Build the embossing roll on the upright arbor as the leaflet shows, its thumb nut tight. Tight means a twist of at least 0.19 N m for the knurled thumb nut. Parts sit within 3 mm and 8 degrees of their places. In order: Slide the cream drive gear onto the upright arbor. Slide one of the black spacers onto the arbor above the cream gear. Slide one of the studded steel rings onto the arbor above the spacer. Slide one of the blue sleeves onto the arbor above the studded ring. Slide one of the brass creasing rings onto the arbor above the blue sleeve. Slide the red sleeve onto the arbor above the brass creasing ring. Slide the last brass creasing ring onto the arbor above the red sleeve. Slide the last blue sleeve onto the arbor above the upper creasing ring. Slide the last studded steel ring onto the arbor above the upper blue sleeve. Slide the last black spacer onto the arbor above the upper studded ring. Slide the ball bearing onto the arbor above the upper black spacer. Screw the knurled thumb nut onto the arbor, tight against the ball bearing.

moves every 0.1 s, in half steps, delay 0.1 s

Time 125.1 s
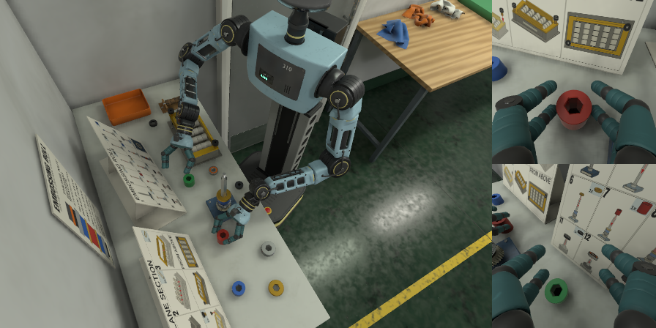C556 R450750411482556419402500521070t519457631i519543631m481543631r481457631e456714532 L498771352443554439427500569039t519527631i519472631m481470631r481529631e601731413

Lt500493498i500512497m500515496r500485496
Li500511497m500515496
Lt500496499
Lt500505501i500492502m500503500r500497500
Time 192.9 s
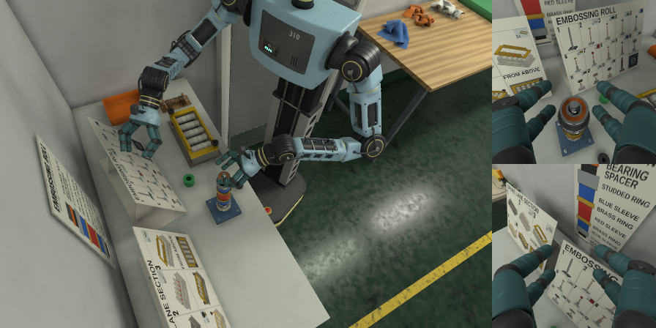C556 R431690387479556420403500525051t519466631i519534631m481534631r481466631e455686502 L497715384417554487485500599056t519536631i519464631m481466631r481535631e616696409

hold
L502498502
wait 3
L507498503
L524498507501498494500
L547504510503496487500
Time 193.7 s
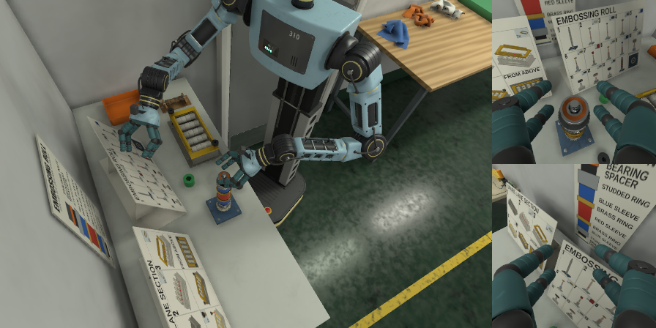C556 R431690387479556420403500525051t519466631i519534631m481534631r481466631e455686502 L499715384418555487484500599056t519536631i519464631m481464631r481535631e618695409

L570520517505494476500
L581538521505492468500
L576554526508492461500
L566566528509490459500
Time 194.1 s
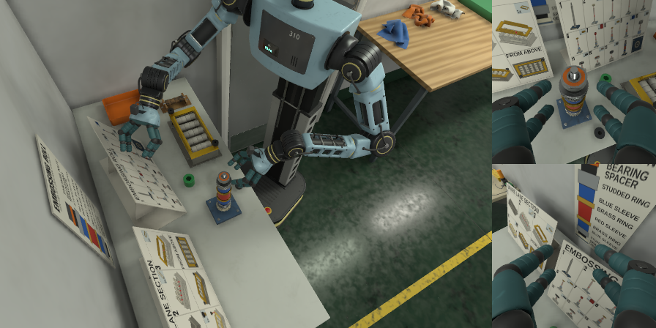C556 R432690387479556420403500525051t519466631i519534631m481534631r481466631e455686502 L512721388429569485480500598056t519536631i519464631m481464631r481535631e625693411

R500500502 L552572529509490457500
L540574532509490459500e481514504
L528574535511492458500
L521574538511490458500
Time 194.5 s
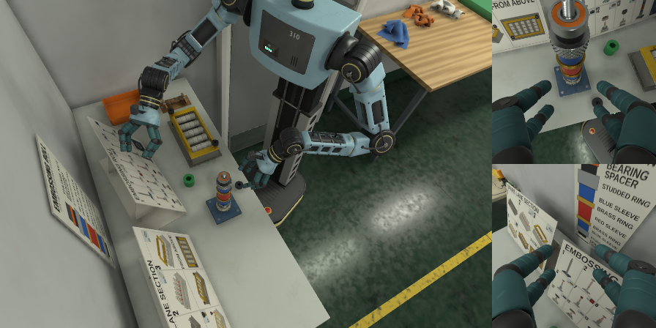C556 R432690387479556420403500525051t519466631i519534631m481534631r481466631e455687502 L520735393449585486474500597056t519536631i519464631m481464631r481535631e623695413

L512576542513490458500
L502576545513490458500
L490578545513492460500
L482580547513492460500
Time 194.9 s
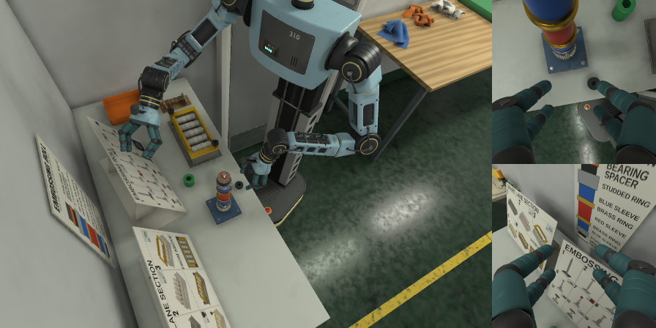C556 R432690387479556420403500525051t519466631i519534631m481534631r481466631e455687502 L521749400473596491468500595056t519536631i519464631m481464631r481535631e612700416

L472584549514492462500
L466584549512492464500
L468574538510494473500
L475558526508496480500
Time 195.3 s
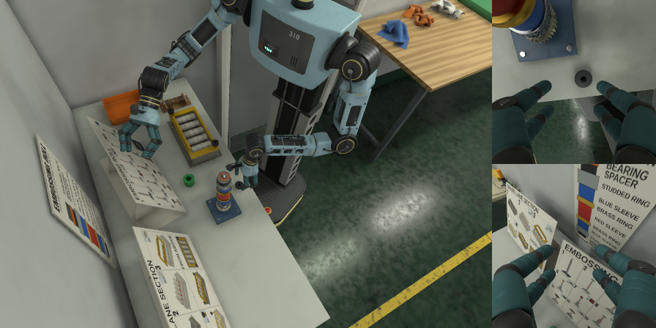C556 R431690387479556420403500526051t519466631i519534631m481534631r481466631e455687502 L516764408495600498464500593056t519536631i519464631m481464631r481535631e594704420

L487534513
hold
hold
hold
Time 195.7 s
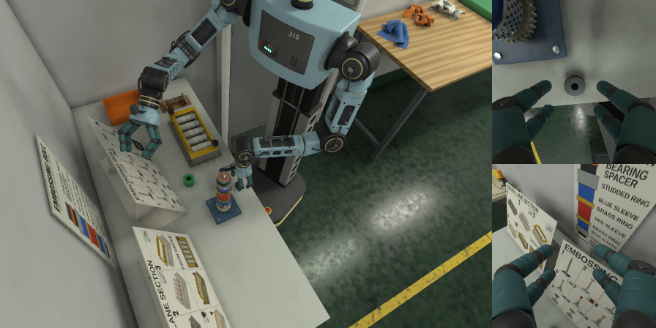C556 R431690387479556420403500525051t519466631i519534631m481534631r481466631e455687502 L514769410500600500463500593056t519536631i519464631m481464631r481535631e590704421

hold
L500518502500486500500t500494500i500506500m500506500r500495500
L500536502500476500500t500490500i500510500m500510500
L500548502500474500500t500495500i500505500m500505500r500495500
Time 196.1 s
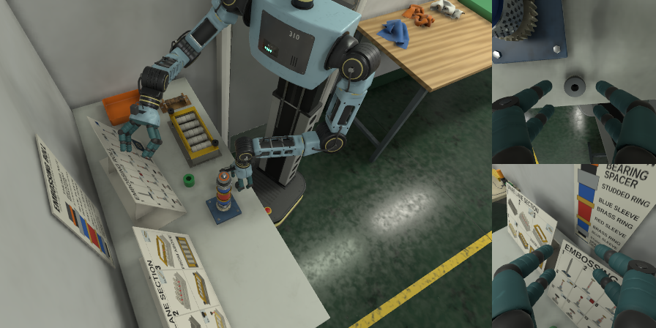C556 R431690387479556420403500525051t519466631i519534631m481534631r481466631e455687502 L514772410500600500457500590047t519531631i519468631m481468631r481533631e589705422

L498546500500480500500t500495500i500505500m500505500r500495500e485500506
L498532500498488500500t500497500i500504500m500504500r500495500e488498501
Lr500495500
Lt500497499i500506499m500506499r500495499
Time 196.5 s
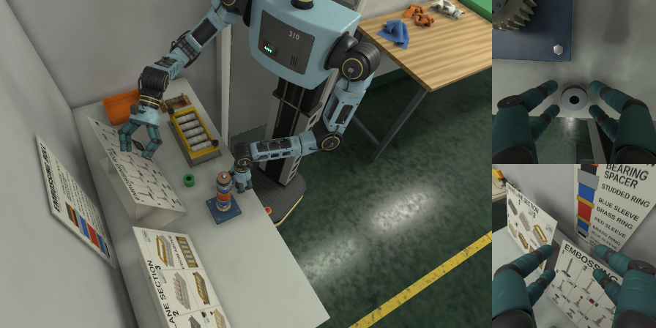C556 R431690387479556420403500525051t519466631i519534631m481534631r481466631e455686502 L514778410500600500448501586037t519526631i519473631m481474631r481527631e587705423

L502500500500500502500t500499500i500501500m500501500r500499500
Lr500499500
hold
L502498502t500495500i500505500m500505500r500495500
